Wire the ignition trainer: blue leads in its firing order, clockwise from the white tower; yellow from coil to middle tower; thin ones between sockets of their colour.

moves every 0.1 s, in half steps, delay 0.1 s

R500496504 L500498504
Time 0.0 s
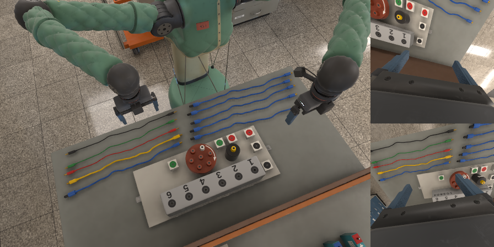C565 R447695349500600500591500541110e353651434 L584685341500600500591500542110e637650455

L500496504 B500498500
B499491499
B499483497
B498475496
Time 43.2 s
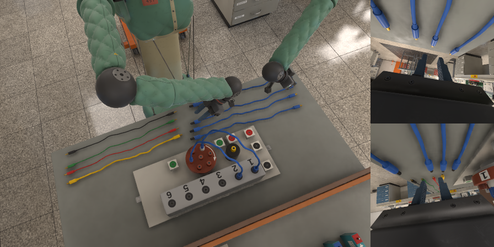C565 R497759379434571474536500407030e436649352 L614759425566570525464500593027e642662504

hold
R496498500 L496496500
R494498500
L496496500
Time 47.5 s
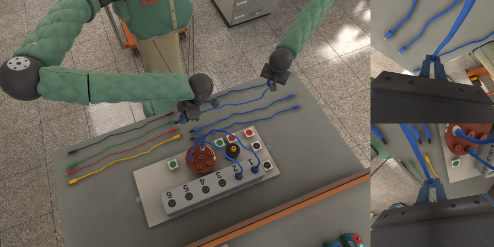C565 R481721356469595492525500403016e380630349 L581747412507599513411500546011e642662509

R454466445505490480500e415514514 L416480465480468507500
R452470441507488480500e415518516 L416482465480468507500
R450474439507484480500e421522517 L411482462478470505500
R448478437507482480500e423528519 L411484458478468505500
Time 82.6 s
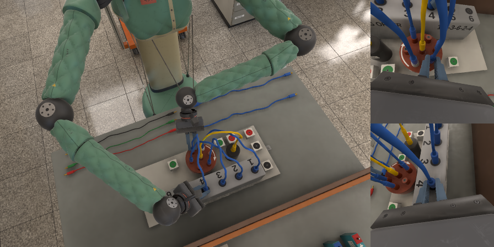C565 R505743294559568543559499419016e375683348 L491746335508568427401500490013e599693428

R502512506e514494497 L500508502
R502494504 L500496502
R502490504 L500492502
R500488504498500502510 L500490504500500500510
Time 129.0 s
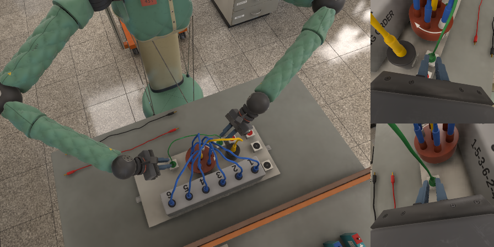C565 R465754323566570526536500407017e322681367 L525754351441571462445500584017e630681469

R420432503493502516500 L517424569509496487500
R403460512492500525500 L502446588517496479500
R391486517490500531500e456456531 L486466597520494473500
R389506523488502535500e458464533 L474488598522494470500
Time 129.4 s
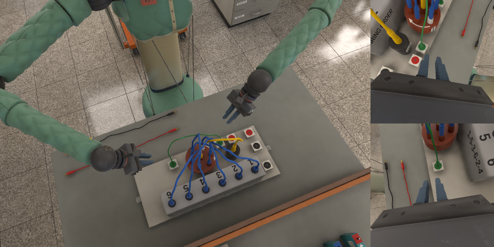C565 R446742324556580521535500406017e310671375 L527739367451580466443500582017e635669478

R390518527486502537500 L466502590522494468500
R390524529487502539500 L459510583524496468500
R392524529488500537500 L452514569524498468500
R394524529488500537500 L450518555524498468500e451472397
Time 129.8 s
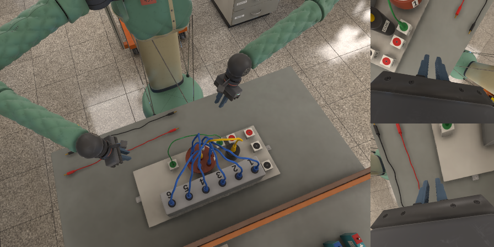C565 R422746329533594511534500406017e299665384 L519740385472594478439500579017e633660473

R390524529487500539500e470492532 L443520542526500468500
R392518527486500537507e472494532 L438520528526504468507
R394514527488500535500e470494534 L431520515524506468500
R394514527488500535500 L428524505522508468500
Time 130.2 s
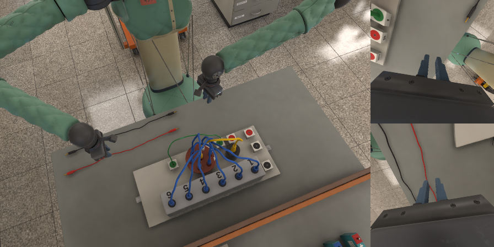C565 R398751335506600502533500406017e290663394 L506745393495600497440500580024e621654450

R395508525488498537500 L426520497520510471500
R397508525488498537500 L423520493520510471500
R401504521486498537500 L422518495520510469500
R405502518486498537500 L422516497520512469500
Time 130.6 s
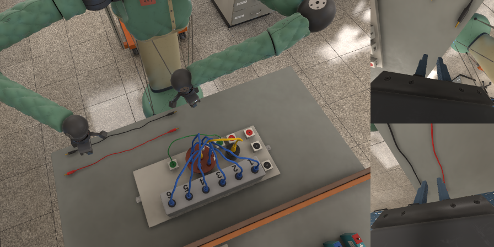C565 R375754339481598493534500406024e282664404 L490750391518598512446500584024e597652422

R411500516486498537500 L422516499518514469500e353502405
R419502513486498537500 L428514501516512469500e352504420
R431504511486498537500 L436514502516512467500e359516433
R443508510486498537500 L446518504516510469500e370524446
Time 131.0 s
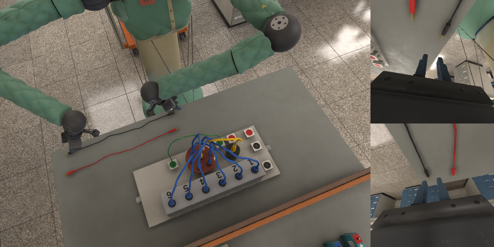C565 R356755342455588483536500407024e278665411 L473753391543588522454500589024e566652402

R462510506488498531500 L462516505514508473500e391524461
R480510503490498525500 L476516504511506477500e414520474
R490512505493498520500e520506469 L486516505509506481500e427510481
R496508504495500514500e520500469 L496510502505504486500e441498486
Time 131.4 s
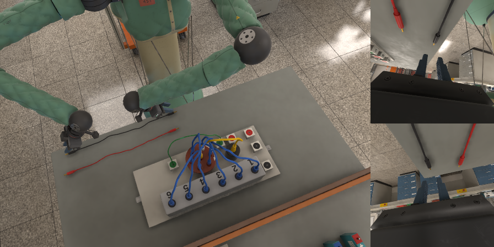C565 R348758342438574475537500407024e278667410 L465758391561575528459499591024e544655393

R500500502497500508500 L500500500501502492500e465492492
hold
hold
hold
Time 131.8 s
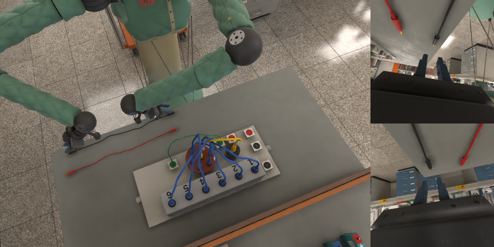C565 R348759342434571474538500407024e280667407 L465759391565571528460500592024e536654391

hold
hold
R500512502 L500514504500502500500
R498526504 L500530504500504500500
R498534504500498500500 L500536502
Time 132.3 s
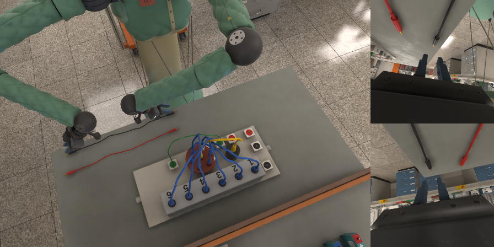C565 R348760342434571474538500407024e281667407 L465760391565571528461500592024e536655391

R500536504 L502536502498502500500
R500530504 L502532504
R502524504 L502526504
R502518504 L502518502500500500500
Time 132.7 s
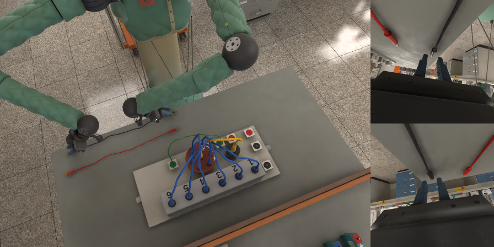C565 R347768343435571473538501408024e282669404 L465768391565571527462500593024e534660390

R502512502 L500512502
R500504502 L500506502
hold
R500496502498500500476 L500498504500500500476
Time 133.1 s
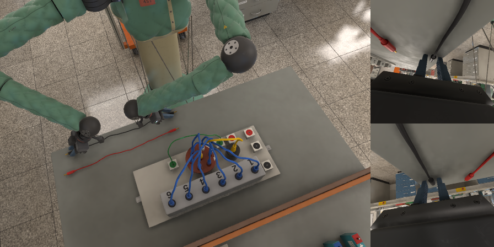C565 R347772343435571473538500408024e283670403 L465772391566571527462500593024e533663390

hold
R502498502500500500500
hold
hold
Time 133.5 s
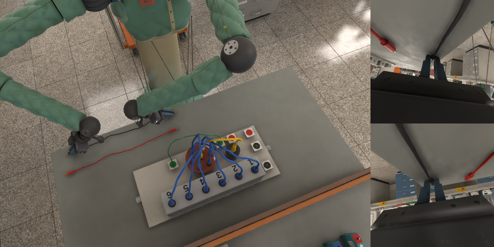C565 R347772343435571473538500408011e283670403 L465772391566570527462500593010e533663390

hold
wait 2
R510480505503504492500 L510486501497502508500
R523464511507508484500 L524472500493502518500
R549454517509512477500 L552462499490500525500
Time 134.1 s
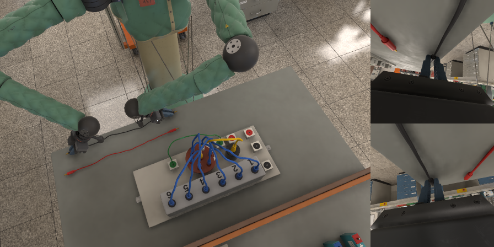C565 R349770343437574475537500407010e283670404 L466770391563574525463500593010e535662391

R578454525508516473500e513484479 L576460497488500529500
R596464528508518473500 L590464494488500531500
R606470529508518473500 L598470490488500531500
R608478533506518474500 L597476488490500527500
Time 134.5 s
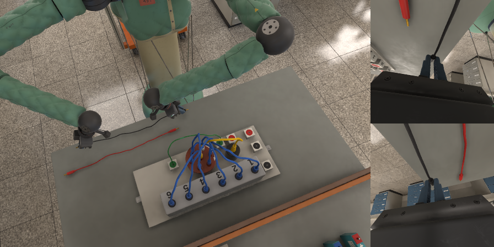C565 R366762348450586487525500403010e284667401 L482763390545587518463500593010e561652399

R608480531504516476500 L591476486492500525500
R608484531504516476500e546500445 L585478486491500523500
R612484533502516476500e550498443 L587480486489500523500e608492583
R610484533503516478500e552502444 L583482486491502523500e591496580
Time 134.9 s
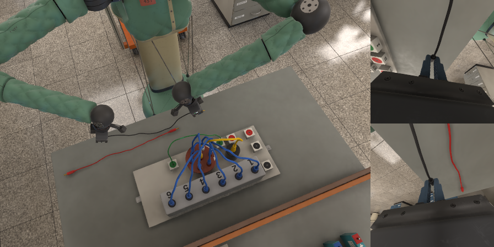C565 R390758354466594496513500401010e292667392 L502758386528595511464500593010e590648417

R610486533503516478500e553508446 L579482485491502521500e585502581
R610488531501518478500e553510448 L573486483491502521500e577510579
R610490531501518478500e559510448 L571486479491502521500e569512578
R608490529499516478500e557512450 L567486480493502518500e557512568
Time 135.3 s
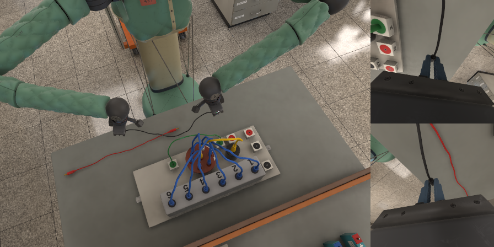C565 R414755361481598500500500400010e303668381 L519755382512599505465500594010e610647436

R610490531499516478500e561518450 L563486478493502518500e548514563
R614488531499518478500e567518449 L559486476493504518500
R612488529497518478500e571516451 L555486476493504518500
R612488529497518478500e567522455 L552486474493504516500
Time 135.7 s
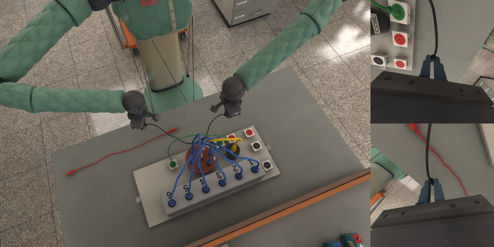C565 R438754367497600501487500401010e315670370 L533753377498600500467500595010e622649452

R614490529497518478500e575524455 L550488475493506516500
R610490527495516478500e577526459 L546488473493506516500
R612490525493516478500e582530461 L544488471495504518500
R614490523493518478500e584526460 L542486469495504516500
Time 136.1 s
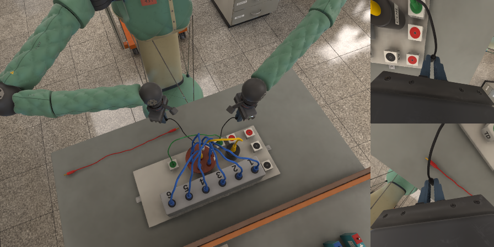C565 R463752373512599497474500403010e331675361 L544751370485599495471500596010e628652463

R614490521493518478500e588530464 L538488467495506516500
R611490519493518478500e592536470 L536490468495506516500
R613490517491518479500e594536472 L536486464495506516500
R611492513491518479500e595534476 L532490464495508516500
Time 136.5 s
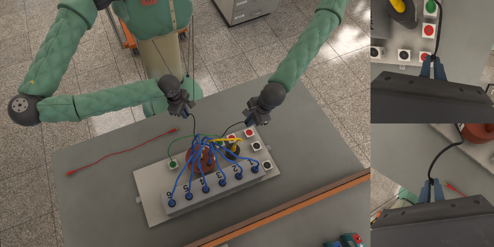C565 R488750377527596489461500408010e349680354 L552748363473596493475500597010e631656469

R611488509489516479500e597538482 L530488462495508516500
R608490503489516481500e597538486 L529488460497506516500
R610490497489516481500e600536489 L527490456497506516500
R609490489489516481500e596534494 L525490452497506514500
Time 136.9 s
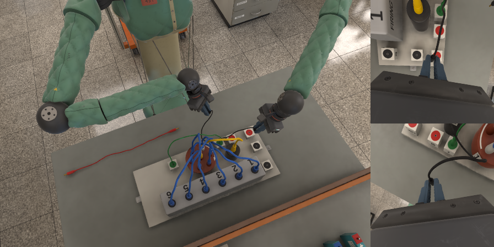C565 R513749378538590478449500414010e371688349 L560747354460591493480499598010e632660470

R607490481487514481500e592532498 L523490450497506514500
R604490467487514481500e582528501 L523490446495508516500
R597490455487512483500e574524503 L521494447497508516500
R590494442487508485500e567520506 L518494445497506516500
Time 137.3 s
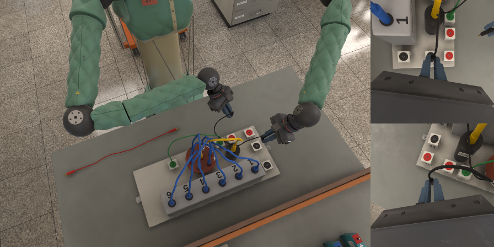C565 R537747373547582466440501420009e391694349 L566745342449586493486500599010e630666465

R582494430489506487500e559514506 L516498443497506514500
R573498419489504487500e546512505 L514502443497506514500
R563504416489502489500e538514505 L510510445497506516500
R545512421491500493500e528514506 L509516455499504516500
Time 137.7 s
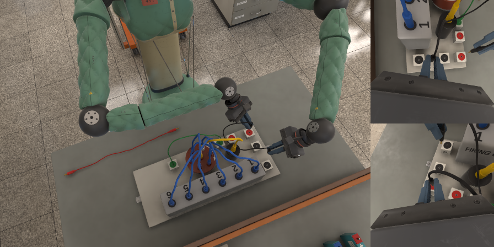C565 R555747358553574458437501422010e403696349 L570746330439579495491500600010e625672456

R532518434494500494500e522514507 L506522466499504514500
R515524453496500496500 L501528478499504512500
R504528474 L499528488499502512500
R499518490 L496516498
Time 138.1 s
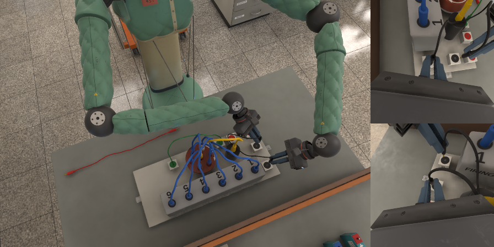C565 R562752345555570455437500422010e407698350 L571752322430571497495499600010e619680449

L498502500
hold
hold
hold
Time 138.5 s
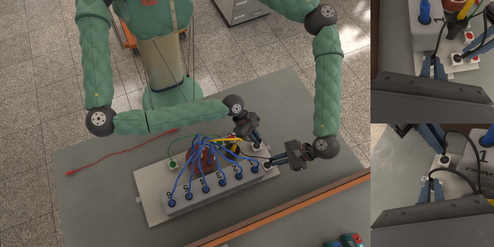C565 R563754345555570455437500422010e408700351 L571754322429570496494500600010e618683448

R498496500500500498500
R498496500 L496496502
L494494502
hold
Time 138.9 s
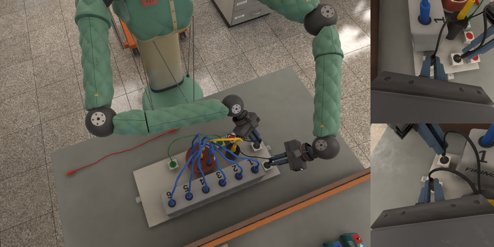C565 R563754344556570455437501422010e407700351 L571754322429570496494500600010e618683448

L496496500
hold
hold
R496504500 L496504502
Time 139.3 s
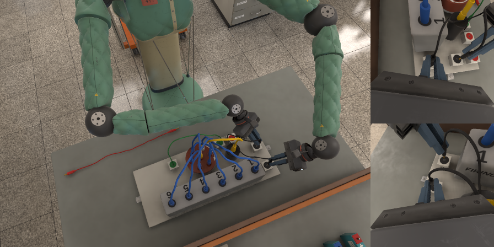C565 R563754344556570455437501422010e407700351 L571754322429570496494500600010e618683448

R494512502 L496510502
R496514502 L496512502
R498514502 L498510502
R498512502 L498510502
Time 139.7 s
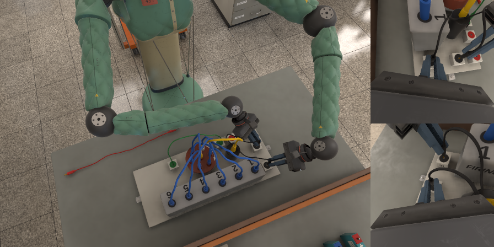C565 R562757344556570455437500422010e407702351 L571757322429570496494500600010e618684448

R496510502 L498510502
R496512502 L498512500500500498500
R496512502502500504500
hold
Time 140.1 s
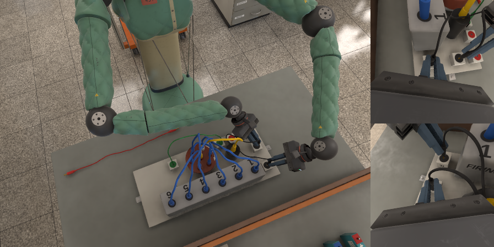C565 R562757344557568454437500422010e407704352 L571757322428569496495500600010e617685447

hold
R496514502
L496514502
hold
hold
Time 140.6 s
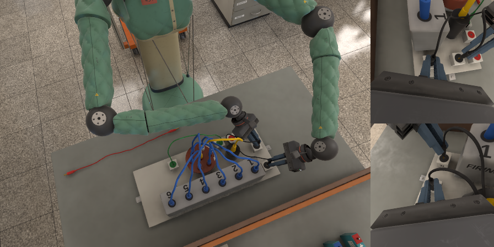C565 R562757344557568454437500422010e407704352 L571757322428569496495500600010e617686447

R496506502e510496499 L498506500
R496498502e510490497 L496498502
R496496502e508490497 L496494502
R496492502 L496490504
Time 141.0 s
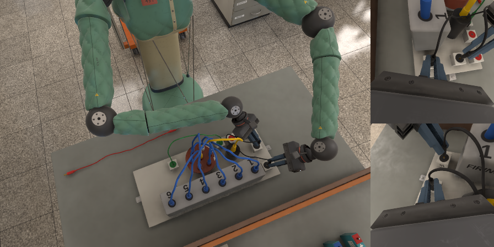C565 R562757344556570455437500422010e407702352 L571757322429570496495500600010e617686447

L496488504
hold
hold
L498496502
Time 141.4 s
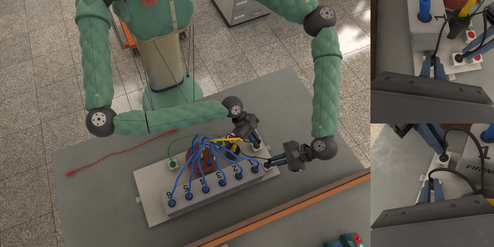C565 R562756344555570455437500422010e407701351 L571756322429570496494500600010e618685448

hold
hold
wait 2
R496496502
R494496502
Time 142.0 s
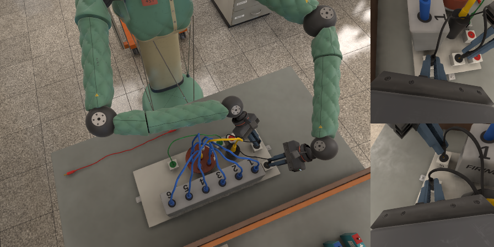C565 R562756344555570455437500422010e407701351 L571756322429570496495500600010e618684448

hold
hold
hold
L496496500
R496498504 L494496498
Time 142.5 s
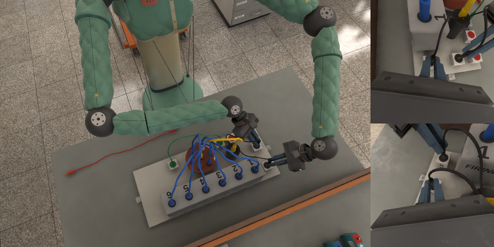C565 R562756344555570455437500422010e407701351 L571756322429570496494500600010e618684448

L494498500
R496500502 L496500502
R496504502 L498504502
R498508502 L498506500
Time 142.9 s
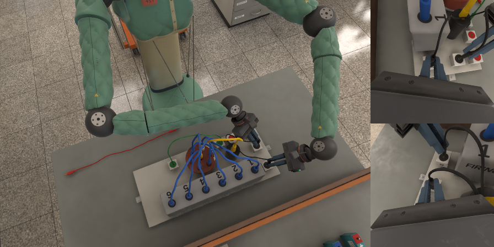C565 R562757345555570455437500422010e407701351 L570757322429570496495500600010e618685448

R498508502 L496508502
R498508502 L494510502
R498506502
hold
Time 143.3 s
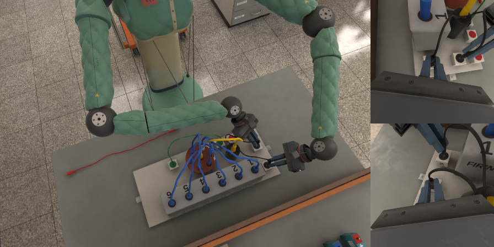C565 R562758345555570455437500422010e407703352 L571757322429570496494500600010e617685447

hold
hold
L494512502
L496504502
